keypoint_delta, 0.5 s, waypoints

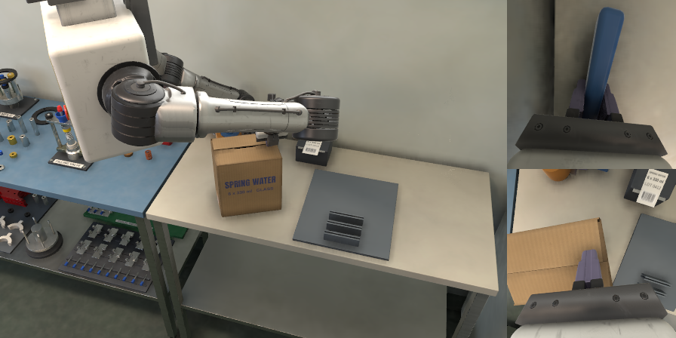R 23 929 1208, -7 88 46, 99 -1 16, 0. L -24 1156 1511, 25 97 -8, -30 0 -95, 22. Base. Camera 2039, -2 66 75, 100 3 0

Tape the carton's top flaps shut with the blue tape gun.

R500505500496500499504500501 L457432501570466487552472446 B500500500
